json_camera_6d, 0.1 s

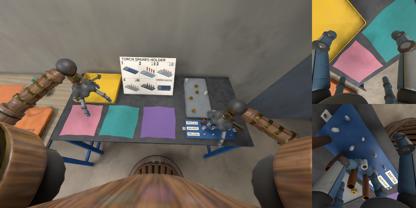R 403 161 835, 0 51 86, -100 8 -5, 13, tips 0 -16 178, 116 0 177, 0 17 178, -115 0 177. L -424 -28 809, 0 52 86, 100 3 -2, 195, tips 0 110 179, 110 0 179, 0 -110 179, -110 0 179. Base. Camera 848, 0 -51 -86
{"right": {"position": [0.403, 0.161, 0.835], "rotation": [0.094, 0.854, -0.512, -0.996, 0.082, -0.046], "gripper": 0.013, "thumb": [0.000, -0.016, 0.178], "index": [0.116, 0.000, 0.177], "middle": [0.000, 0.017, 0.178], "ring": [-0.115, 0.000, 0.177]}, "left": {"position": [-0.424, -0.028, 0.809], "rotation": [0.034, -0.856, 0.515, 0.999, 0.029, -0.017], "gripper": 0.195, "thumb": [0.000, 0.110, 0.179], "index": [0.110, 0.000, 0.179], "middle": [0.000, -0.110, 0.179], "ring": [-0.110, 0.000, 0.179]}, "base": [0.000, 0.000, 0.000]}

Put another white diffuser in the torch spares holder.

{"right": {"position": [0.403, 0.164, 0.839], "rotation": [0.093, 0.854, -0.511, -0.996, 0.082, -0.046], "gripper": 0.000, "thumb": [0.000, -0.004, 0.172], "index": [0.116, 0.000, 0.177], "middle": [0.000, 0.000, 0.168], "ring": [-0.115, 0.000, 0.177]}, "left": {"position": [-0.424, -0.028, 0.809], "rotation": [0.034, -0.857, 0.515, 0.999, 0.029, -0.017], "gripper": 0.195, "thumb": [0.000, 0.110, 0.179], "index": [0.110, 0.000, 0.179], "middle": [0.000, -0.110, 0.179], "ring": [-0.110, 0.000, 0.179]}, "base": [0.000, 0.000, 0.000]}
